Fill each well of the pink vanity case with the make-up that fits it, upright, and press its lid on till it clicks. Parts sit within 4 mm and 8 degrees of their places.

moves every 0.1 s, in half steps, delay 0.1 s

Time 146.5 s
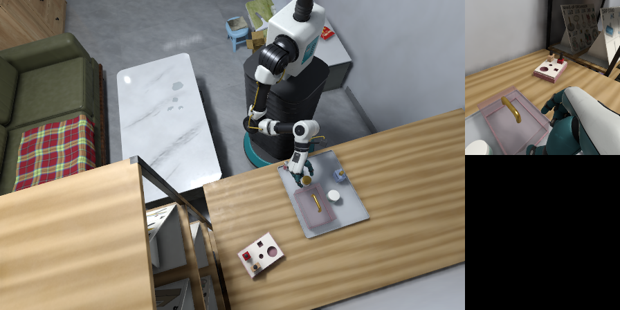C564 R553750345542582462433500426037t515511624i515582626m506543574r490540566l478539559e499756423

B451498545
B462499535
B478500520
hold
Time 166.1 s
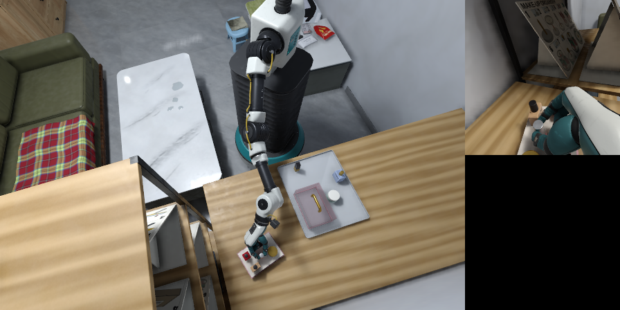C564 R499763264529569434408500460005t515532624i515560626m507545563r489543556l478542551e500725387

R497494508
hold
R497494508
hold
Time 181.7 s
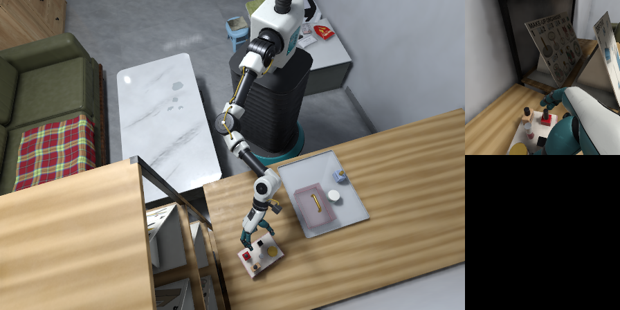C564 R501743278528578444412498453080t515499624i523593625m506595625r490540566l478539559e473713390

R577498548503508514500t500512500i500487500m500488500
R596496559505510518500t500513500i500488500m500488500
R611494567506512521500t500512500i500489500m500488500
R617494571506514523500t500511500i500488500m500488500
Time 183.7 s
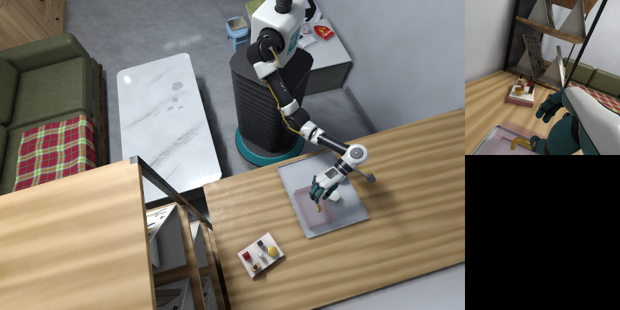C564 R562746316480587455410465474028t515525624i524568625m506569625r490540566l479539559e547734405

R501540508
R500540504502500498500
R498536500t500505500i500496500m500496500
R496528498
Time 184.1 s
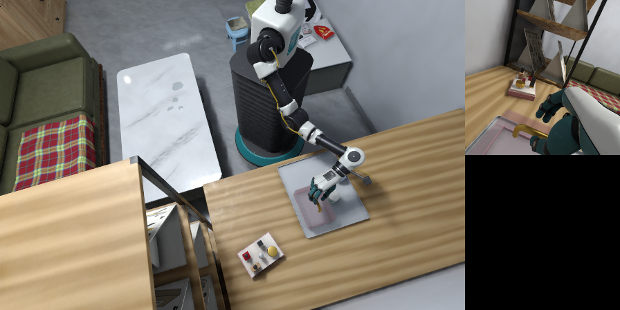C564 R562754316480587456410466474025t515527624i524566625m506567625r490540566l479539559e547736406

R494522498i500496500m500496500
R496512498t500504500i500496500m500496500
Rt500504500i500496500m500496500
Ri500496500m500496500
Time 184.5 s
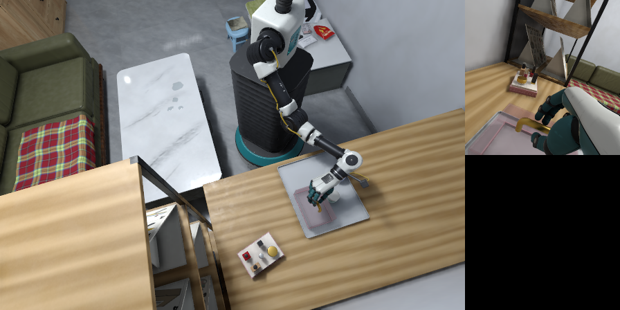C564 R561757315480587456410466474016t515531624i524562625m506562625r490540566l479539559e546736406

Rt500504500i500496500m500496500
Rt500504500i500496500m500496500
Rt500504500i500496500m500496500
Rt500499500i500501500m500496500
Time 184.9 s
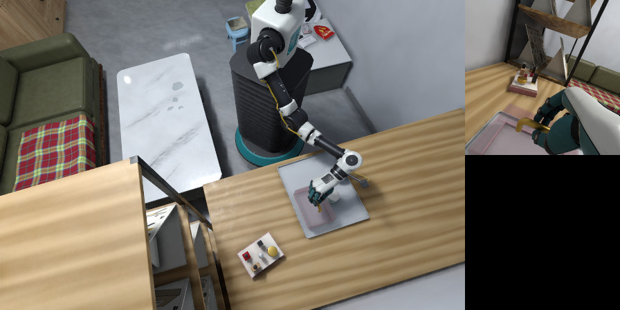C564 R561757315480587456410466474009t515534625i524559626m506558625r490540566l479539559e546736406

Rt500501500i500499500m501500500
Rt500506498i499497499m500499499
Rt501511497i499494498m500497498r500500497l501500498
Rt501512496m499496498
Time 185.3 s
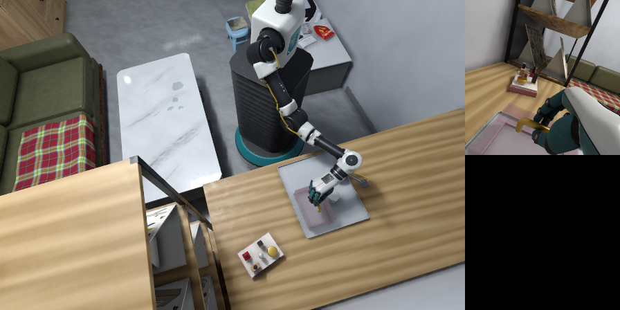C564 R561757315480587456410466474007t515535624i524558625m506557625r490540564l479539559e546736406

Rl501501497
Rt501510497r500500497l501500497
Ri499494498
R500492504r500500497l500500498
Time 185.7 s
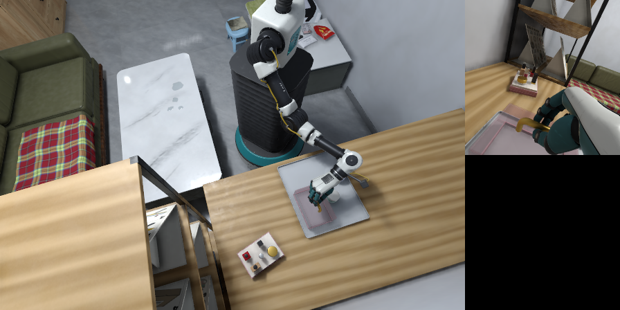C564 R561757315480587456410466474007t515536624i524558625m506557625r491540561l480539556e546736406

R500478504r500500497l500500498
R500460502
R500438502498498500500m500496498r500501497l500501498
R500424502498496500500
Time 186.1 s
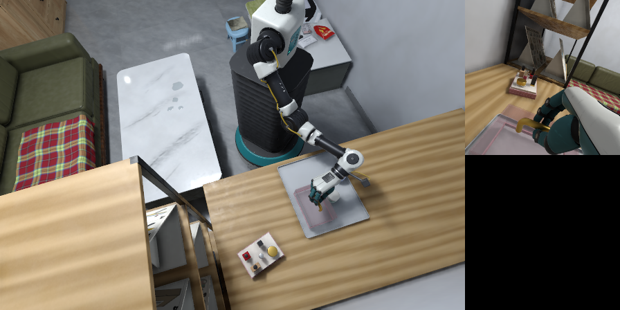C564 R562752315480587455410466474007t515536624i524558625m506557625r491540558l479539553e546735406

R498422502500486500500
R498428498500474500500r499501499l500501499
R496438498500464500500
R496440498500462500500
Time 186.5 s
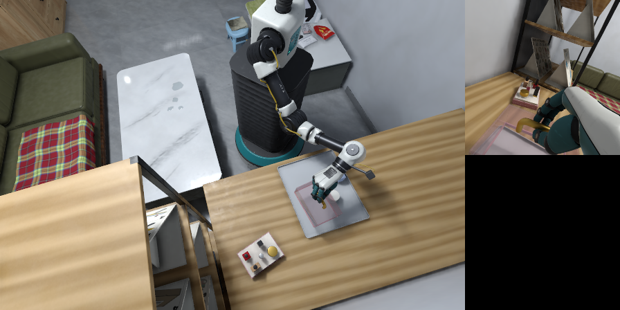C564 R562738314488587453415466460007t515536624i524558625m506557625r490541557l479541552e543736405

R496442498500462500500r500502499l500501499
R498446498498466500500
R500456500498472500500
R500466502498480502500
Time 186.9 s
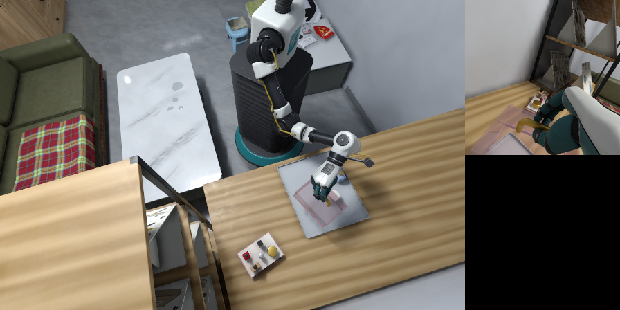C564 R562729313499587451426466442007t515536624i524558625m506557625r490543556l478542551e537738403

hold
R500488502500496500500
hold
hold
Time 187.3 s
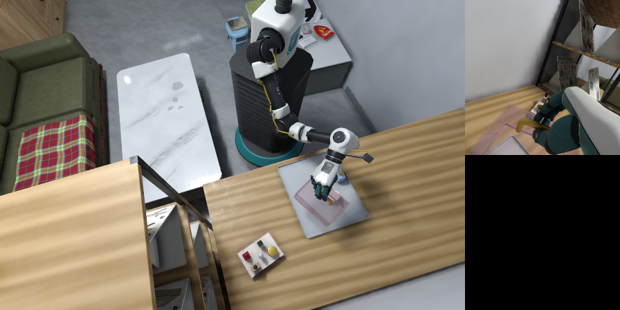C564 R562727313501587451429466438007t515536624i524558625m506557625r490543556l478542551e536738403

hold
hold
hold
R500498502
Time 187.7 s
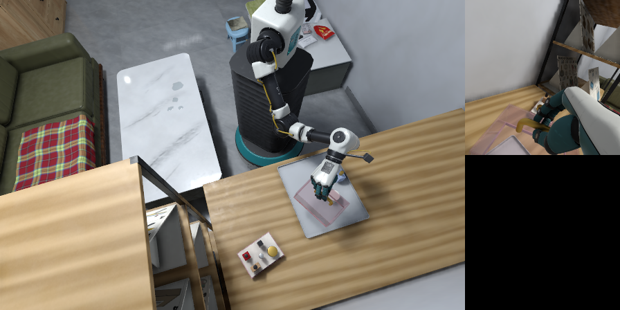C564 R562727313501587451429466438007t515536624i524558625m506557625r490543556l478542551e536738403

hold
hold
hold
B501499499
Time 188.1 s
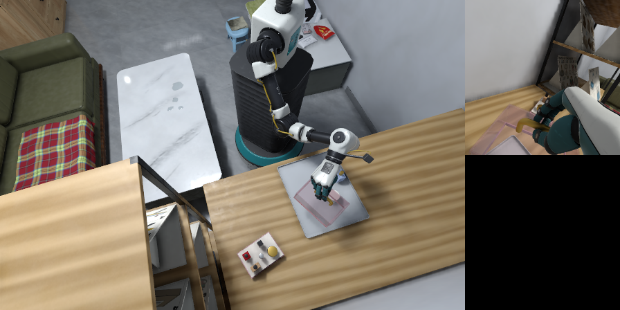C564 R562727313501587451429466438007t515536624i524558625m506557625r490543556l478542551e536738403

B506494490
B515484475
B524472457
B532462443
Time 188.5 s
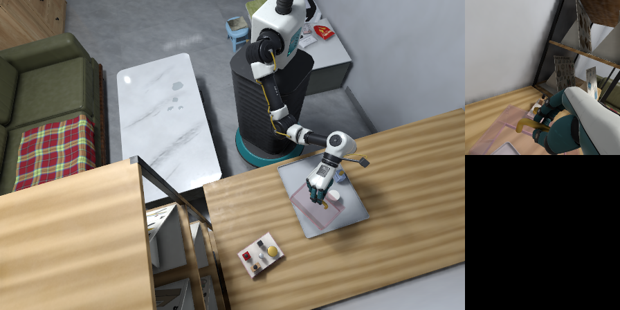C564 R550726305497587451425466443007t515536624i524558625m506557625r490543556l478542551e530738394

B537456435
B539454432
B535458436
B530465445
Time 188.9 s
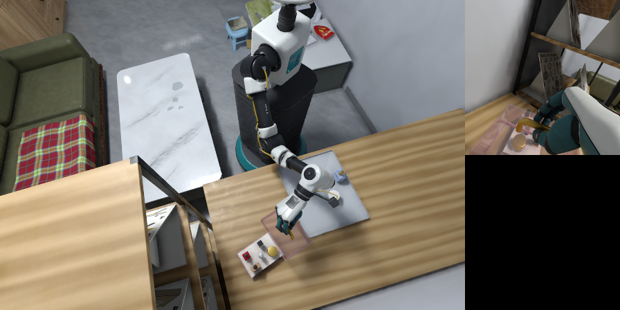C564 R510728277488588453415466460007t515536624i524558625m506557625r490543556l478542551e511738373

B522475460
B512487479
hold
hold
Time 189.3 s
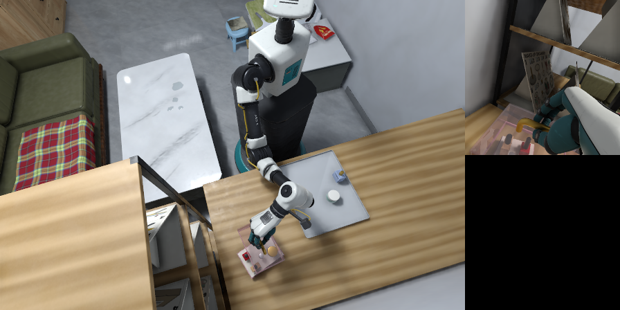C564 R499727272485587454413466464007t515536624i524558625m506557625r490543556l478542551e503739366

hold
hold
hold
hold
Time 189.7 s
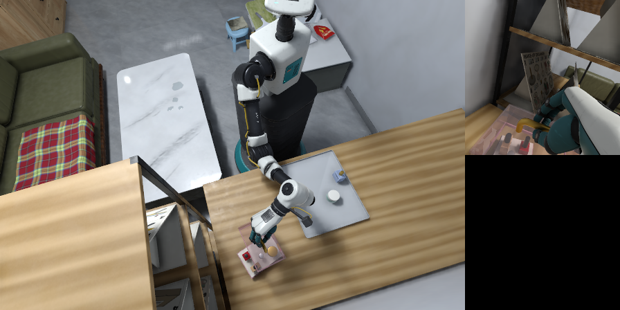C564 R499727273485587454413466464007t515536624i524558625m506557625r490543556l478542551e503738366

hold
hold
R501494506
hold
